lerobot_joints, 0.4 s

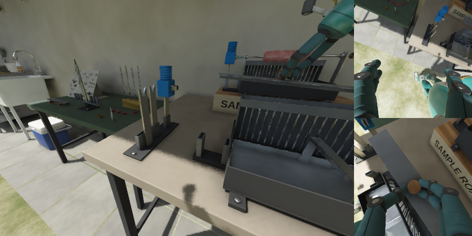R joints 59 73 -27 100 86 -79 89, 552 -295 1034, 40 30 -86, 61 -79 1, 16, tips 0 -16 143, 12 19 146, -12 15 145. L joints 88 124 -31 118 -47 93 -61, 290 349 1264, 39 -19 -90, -15 -98 14, 126, tips 0 75 145, 12 -74 147, -12 -74 147. Torso joints 470. Base. Head 0 24. Camera 200 0 1055, 91 0 -41, 0 -100 0
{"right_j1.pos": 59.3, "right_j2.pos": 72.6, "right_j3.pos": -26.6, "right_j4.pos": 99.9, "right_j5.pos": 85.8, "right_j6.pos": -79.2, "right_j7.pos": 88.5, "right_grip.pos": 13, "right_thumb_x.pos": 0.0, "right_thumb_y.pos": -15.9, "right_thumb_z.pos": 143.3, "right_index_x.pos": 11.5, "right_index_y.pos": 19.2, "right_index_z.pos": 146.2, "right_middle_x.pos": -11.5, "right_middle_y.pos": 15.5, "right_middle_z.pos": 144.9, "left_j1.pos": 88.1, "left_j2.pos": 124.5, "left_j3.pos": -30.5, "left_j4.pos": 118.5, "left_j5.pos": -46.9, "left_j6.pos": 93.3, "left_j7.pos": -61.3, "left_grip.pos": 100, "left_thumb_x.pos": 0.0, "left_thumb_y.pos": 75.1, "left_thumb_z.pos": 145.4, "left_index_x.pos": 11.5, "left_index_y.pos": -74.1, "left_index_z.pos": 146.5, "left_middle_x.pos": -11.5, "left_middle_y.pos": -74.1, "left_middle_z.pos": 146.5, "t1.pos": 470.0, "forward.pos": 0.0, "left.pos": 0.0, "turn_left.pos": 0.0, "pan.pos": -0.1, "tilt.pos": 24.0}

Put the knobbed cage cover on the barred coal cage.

{"right_j1.pos": 42.1, "right_j2.pos": 87.6, "right_j3.pos": -15.0, "right_j4.pos": 111.2, "right_j5.pos": 94.3, "right_j6.pos": -72.8, "right_j7.pos": 90.2, "right_grip.pos": 1, "right_thumb_x.pos": 0.0, "right_thumb_y.pos": 12.1, "right_thumb_z.pos": 127.1, "right_index_x.pos": 11.5, "right_index_y.pos": -8.7, "right_index_z.pos": 133.2, "right_middle_x.pos": -11.5, "right_middle_y.pos": -5.9, "right_middle_z.pos": 135.5, "left_j1.pos": 88.1, "left_j2.pos": 124.4, "left_j3.pos": -30.5, "left_j4.pos": 118.5, "left_j5.pos": -47.0, "left_j6.pos": 93.3, "left_j7.pos": -61.2, "left_grip.pos": 100, "left_thumb_x.pos": 0.0, "left_thumb_y.pos": 75.2, "left_thumb_z.pos": 145.4, "left_index_x.pos": 11.5, "left_index_y.pos": -74.1, "left_index_z.pos": 146.5, "left_middle_x.pos": -11.5, "left_middle_y.pos": -74.1, "left_middle_z.pos": 146.5, "t1.pos": 470.1, "forward.pos": 0.2, "left.pos": 0.1, "turn_left.pos": 0.0, "pan.pos": 0.0, "tilt.pos": 23.9}
